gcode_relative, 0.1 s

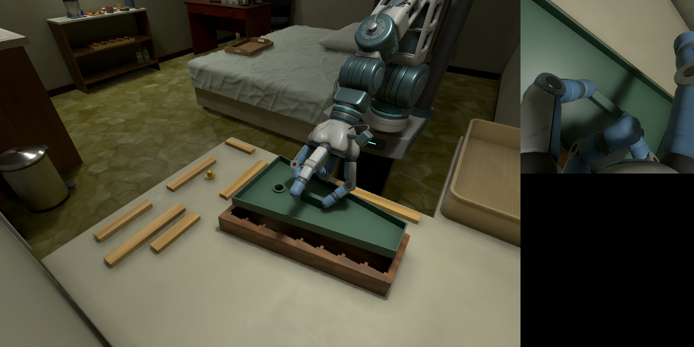R 570 112 101, 61 4 -79, 6 -100 0, 45, tips 0 -33 158, 107 0 151, 0 30 159, 24 0 98. Base. Camera 973 308 507, -59 -51 -63, -64 76 -1

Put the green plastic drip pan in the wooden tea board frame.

G91 G1 X0.0 Y0.0 Z0.0 A0.0 B0.0 C0.0 S29.7
